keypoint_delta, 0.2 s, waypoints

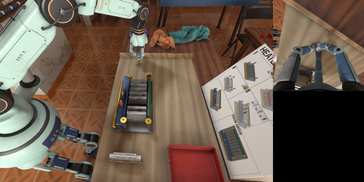R -2 496 683, -2 100 4, 100 2 -7, 10, tips 0 -13 147, 12 7 147, -11 7 146. Base. Camera 566, -3 77 64, 100 3 0

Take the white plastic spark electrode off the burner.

R500505500510500500489499501t500504498i496496497m503498499 B500500500
